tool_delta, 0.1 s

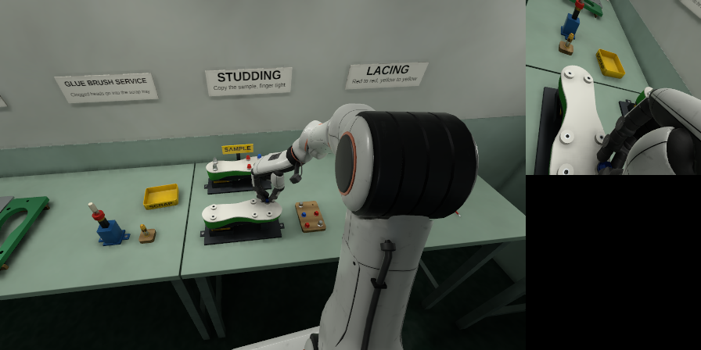R 16 616 579, 0 100 -1, -90 0 45, 5, tips 21 52 177, 34 77 178, 9 77 178, -14 57 86, -30 57 77. Base. Camera 762, 0 67 75, 100 0 0

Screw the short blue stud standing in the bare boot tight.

R502499500500499540495t502510497i499495498m499495498r499501496l500501497 B500500500
